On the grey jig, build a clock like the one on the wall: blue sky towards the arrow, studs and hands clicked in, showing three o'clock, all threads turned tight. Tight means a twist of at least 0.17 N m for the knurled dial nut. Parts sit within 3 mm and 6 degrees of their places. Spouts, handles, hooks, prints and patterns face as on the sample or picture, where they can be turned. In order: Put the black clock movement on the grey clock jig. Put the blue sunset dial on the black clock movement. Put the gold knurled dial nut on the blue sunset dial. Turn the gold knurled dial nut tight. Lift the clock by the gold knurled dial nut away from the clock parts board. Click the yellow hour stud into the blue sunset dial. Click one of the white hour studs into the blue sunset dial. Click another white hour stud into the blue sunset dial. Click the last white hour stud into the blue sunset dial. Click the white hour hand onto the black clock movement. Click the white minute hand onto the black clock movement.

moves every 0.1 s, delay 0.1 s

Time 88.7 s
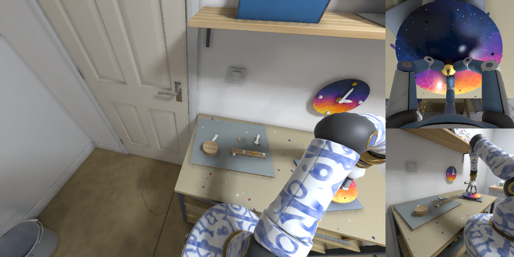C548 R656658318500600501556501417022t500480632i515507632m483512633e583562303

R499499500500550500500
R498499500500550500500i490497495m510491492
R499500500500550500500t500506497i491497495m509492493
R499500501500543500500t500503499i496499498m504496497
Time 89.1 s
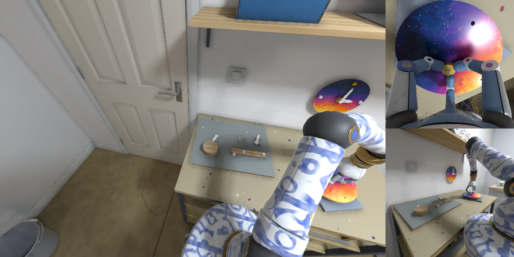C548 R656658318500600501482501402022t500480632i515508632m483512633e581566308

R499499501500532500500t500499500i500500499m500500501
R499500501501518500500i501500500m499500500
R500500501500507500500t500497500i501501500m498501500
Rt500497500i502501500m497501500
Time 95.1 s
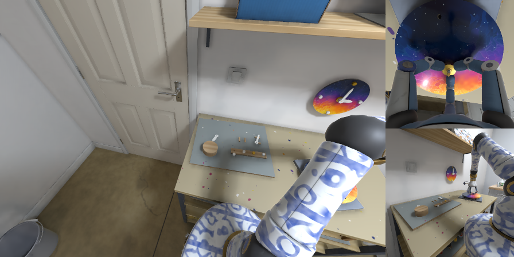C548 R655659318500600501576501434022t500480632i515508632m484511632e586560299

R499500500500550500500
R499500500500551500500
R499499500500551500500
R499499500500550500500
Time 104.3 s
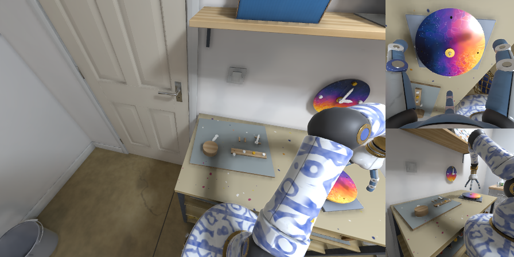C548 R655640318499600500460500409142t500415646i574543645m426543645e578558303

hold
hold
R500491500500498500500t500503500i497498500m503498500
R500483500500496500500t500508500i493495500m507495500
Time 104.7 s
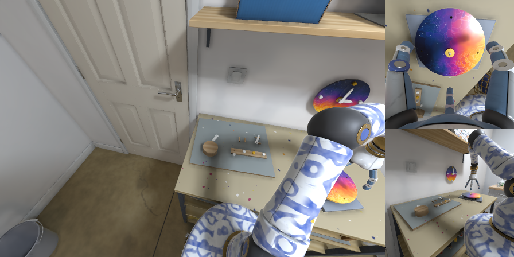C548 R655639318499600500461500408142t500419647i570541646m430541647e578558302

R500485500500491500500t500511500i489494500m510494500
R500492500500485500500t500510500i490494500m510494500e500498498
R500498500500482500500t500508500i490494500m510494500
R500501500500481500500t500506500i490494500m510494500
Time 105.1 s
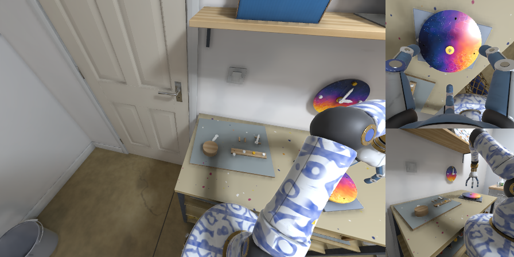C548 R655634318500600500480500402117t500432647i557533647m443533647e578556301

R500502499500482501500t500505499i490494500m510494500
R500503500500482501500t500506499i490494500m510494500
R500502500500481500500t500507500i490494500m510494500
R500502500500481500500t500508500i490494499m510494500
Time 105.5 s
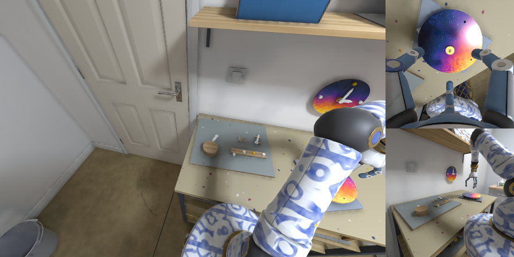C548 R655636318499600500509500400093t500440647i545526647m455526647e579555299

R500502500500482500500t500509500i490494495m510494495
R500502500500482500500t500509500i490494491m510494491
R500502500501482500500t500509500i489494488m511494487
R500502500501482500500t500510497i490494491m510494491
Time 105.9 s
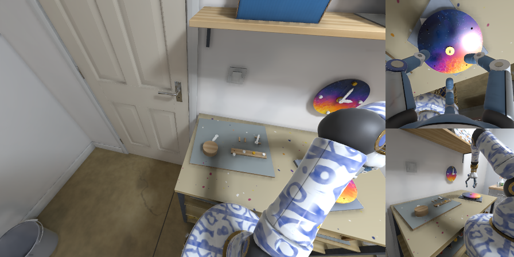C548 R655637318499600500537501407064t500451647i531517638m469518638e580555297

R500502499500482500500t500512492i491495495m510495495
R500502500500482500500t500512489i497499498m503499498
R500502500500482500500t500512489i496498499m504498499
R500501499500482500500t500510494
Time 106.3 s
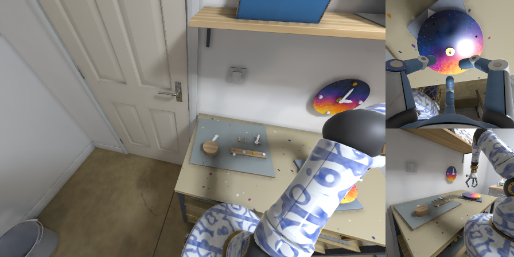C548 R655638318499600500561501421042t500467635i523514633m477514633e581554296

R500502500500481500500t500507497
R500502500500481500500t500501502
R500502500500482500500t500496502i496498498m504497498
R500502500500482500500t500498499i500500501m500499500
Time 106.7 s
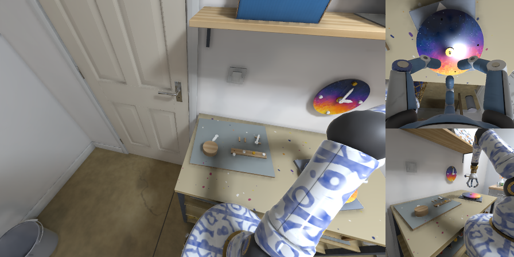C548 R655638318499600500581500442035t500471635i520512632m479512632e581553294

R500502500500482500500t500504498i501500501m499500501
R500501500500482500500
R500501500500482501500
R500502500500481501500
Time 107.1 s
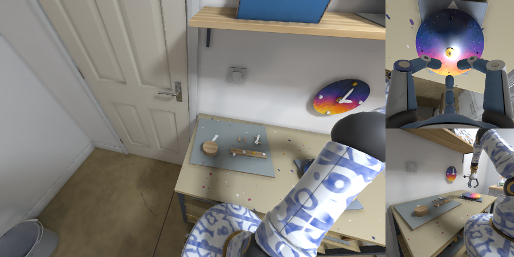C548 R655639318499600500594501467033t500475633i521512633m479512633e583553292

R501503500500481500500
R500502500501482500500
R500502500501482500500
R500502499500482500500
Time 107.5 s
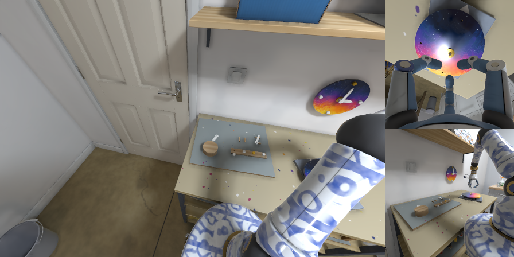C548 R655640318499600501600501496033t500475633i521512633m479512633e584552291

R500502499500482500500
R500502500500482500500
R500502500500482500500
R500502500500482500500
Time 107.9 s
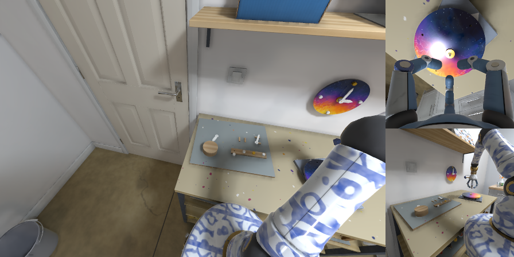C548 R655641318499600500597501524033t500475633i521512633m479512633e585552289

R500502500500482500500
R499502500500481500500
R500502499500481500500
R500501500500482500500
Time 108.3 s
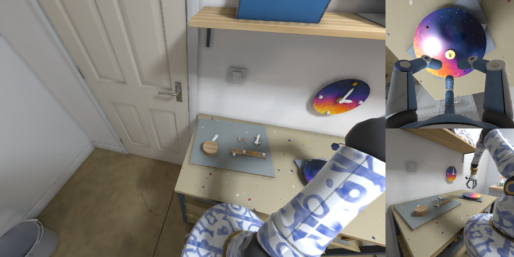C548 R655642318499600500586500551033t500475633i521512633m479512633e586552288

R500501500500482500500
R500502500500482500500
R500502500500482500500
R500502500500481500500
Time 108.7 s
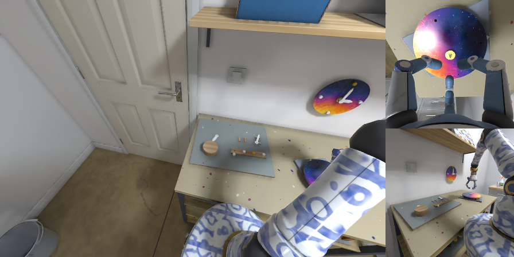C548 R655643318500600500568500573033t500475633i521512633m479512633e587552286

R500502500500481500500
R500502500501482500500
R500502500500482500500
R500502499500482500500
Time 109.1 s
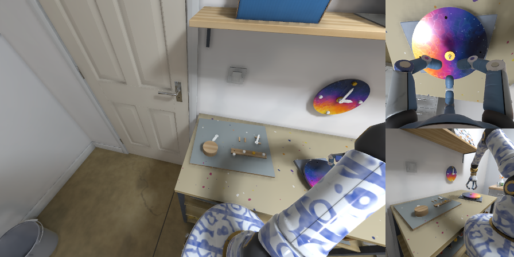C548 R655644318500600500545500589033t500475633i521512633m479512633e588552285

R500502500500482501500e501501500
R500502500500482500500
R500502501500482500500
R500502500500482500500
